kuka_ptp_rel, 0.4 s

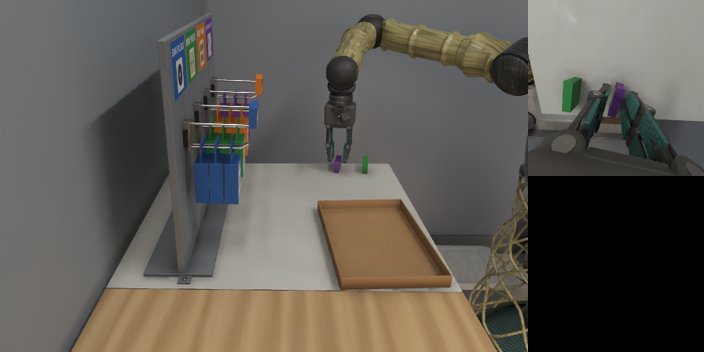R joints 159 83 18 128 -87 -84 0, 517 -461 50, -1 0 -100, 64 -76 -1, 29. Torso joints 554. Camera 1418 489 522, -52 -76 -38, -83 56 -1

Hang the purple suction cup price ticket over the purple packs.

PTP_REL {A1 -5.95, A2 0.88, A3 3.95, A4 -0.16, A5 -2.03, A6 0.94, A7 0.10}
SET_torso({t1 1.3})
